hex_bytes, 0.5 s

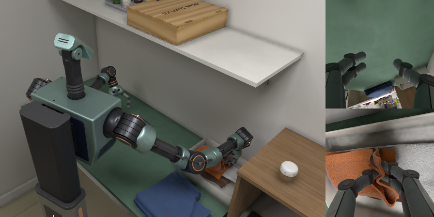R 386 1174 1193, -15 95 27, 65 30 -70, 0, tips 0 -9 146, 12 6 147, -12 6 147. L -200 1121 1567, 38 86 -35, 91 -27 32, 51, tips 0 34 145, 12 -33 147, -12 -34 147. Base. Camera 1243, 2 58 81, 100 -4 0

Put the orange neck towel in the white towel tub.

7E780B8027C9804806FFF80079482E80086981C80086B81F800800800800800800984800800800800800800800800800800800800
